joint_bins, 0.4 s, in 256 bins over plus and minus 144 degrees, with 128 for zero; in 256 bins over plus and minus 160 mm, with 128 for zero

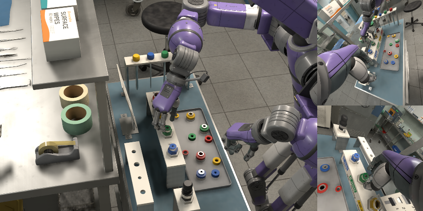R joints 115 23 -89 99 70 -62 41, 522 62 161, 0 0 -100, 76 65 0, 40, tips 15 19 124, 23 75 126, 7 74 125, -10 40 66. L joints 139 91 -91 116 117 -80 -23, 371 321 267, 0 0 -100, -62 79 0, 28, tips 15 -25 125, 24 -68 125, 6 -68 125, -10 -40 66. Torso joints 464. Base. Camera 773 1155 1268, -15 -72 -68, -98 19 1

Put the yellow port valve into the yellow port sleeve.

131 140 130 138 135 127 122 107 128 128 128 128 128 128 128 128 128 128 128 128 125 123 126 143 108 138 164 73 128 128 128 128 128 128 128 128 128 128 128 128 128 128 128 128
